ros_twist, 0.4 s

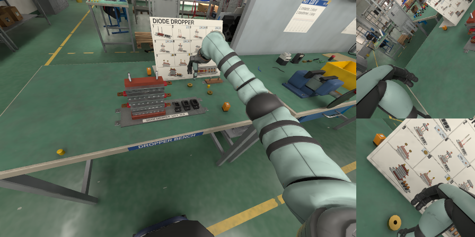R 762 -294 76, -1 0 -100, 100 1 -1, 47, tips 13 9 104, 20 69 105, 5 69 105. L 469 371 320, 0 0 -100, -98 21 0, 72, tips 12 3 105, 21 -82 105, 5 -82 105. Base. Camera 236 -26 396, 60 -26 -76, -29 -95 9

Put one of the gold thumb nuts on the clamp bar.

right_twist: {linear: {x: 0.006, y: -0.006, z: -0.038}, angular: {x: 0.00, y: 0.00, z: 0.00}}
right_gripper: {position: 0.046}
right_thumb: {thumb_x: 0.000, thumb_y: 0.000, thumb_z: 0.000}
right_index: {index_x: 0.000, index_y: 0.000, index_z: 0.000}
right_middle: {middle_x: 0.000, middle_y: 0.000, middle_z: 0.000}
left_twist: {linear: {x: 0.000, y: 0.000, z: 0.000}, angular: {x: 0.00, y: 0.00, z: 0.00}}
left_gripper: {position: 0.072}
left_thumb: {thumb_x: 0.000, thumb_y: 0.000, thumb_z: 0.000}
left_index: {index_x: 0.000, index_y: 0.000, index_z: 0.000}
left_middle: {middle_x: 0.000, middle_y: 0.000, middle_z: 0.000}
cmd_vel: {linear: {x: 0.000, y: 0.000}, angular: {z: 0.000}}
